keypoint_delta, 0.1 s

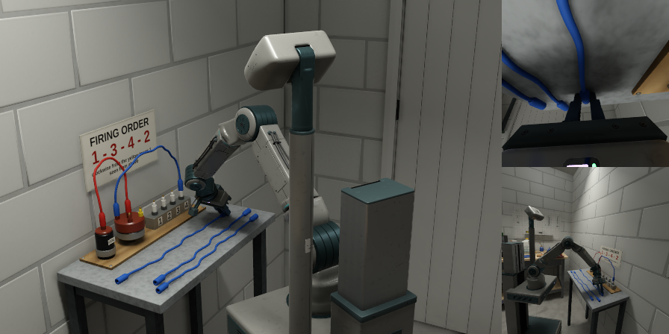R -108 832 1901, 36 77 53, -83 1 56, 16. Base. Camera 850, -1 33 94, 100 2 0

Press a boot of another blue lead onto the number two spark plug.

R501475502481508500507507484 B500500500
